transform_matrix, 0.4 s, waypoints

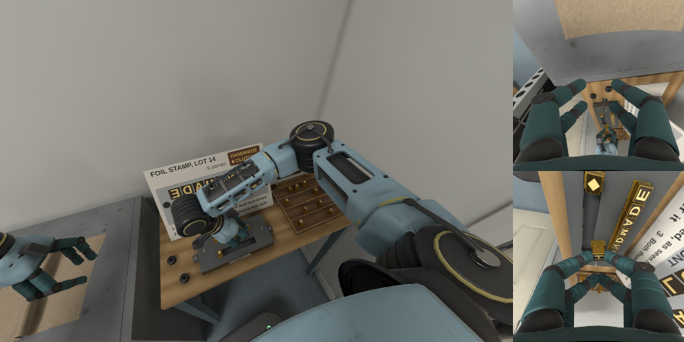R 367 -110 940, 4 -48 -88, 100 8 0, 8, tips 19 -12 130, 19 12 131, -19 5 128, -19 -5 128. L 421 265 1018, -8 -28 -96, 96 -27 0, 33, tips 19 25 131, 19 -24 131, -19 -24 131, -19 24 131. Base. Head -28 45. Camera 126 -37 1454, 62 -34 -71, -48 -88 0
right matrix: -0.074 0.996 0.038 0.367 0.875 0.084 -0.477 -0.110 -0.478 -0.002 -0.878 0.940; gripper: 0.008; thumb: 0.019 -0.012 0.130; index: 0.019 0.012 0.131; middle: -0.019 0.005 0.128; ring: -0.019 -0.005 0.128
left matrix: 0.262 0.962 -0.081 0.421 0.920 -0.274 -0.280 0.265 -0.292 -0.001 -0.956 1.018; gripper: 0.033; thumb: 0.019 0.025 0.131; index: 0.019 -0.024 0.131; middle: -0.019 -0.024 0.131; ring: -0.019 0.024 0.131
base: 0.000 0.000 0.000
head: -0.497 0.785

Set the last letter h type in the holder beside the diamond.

right matrix: 0.081 0.995 -0.050 0.352 0.878 -0.095 -0.469 -0.063 -0.471 -0.006 -0.882 0.919; gripper: 0.000; thumb: 0.019 0.007 0.120; index: 0.019 -0.020 0.112; middle: -0.019 -0.017 0.113; ring: -0.019 0.017 0.113
left matrix: 0.262 0.962 -0.081 0.421 0.920 -0.274 -0.282 0.265 -0.293 -0.001 -0.956 1.018; thumb: 0.019 0.024 0.131
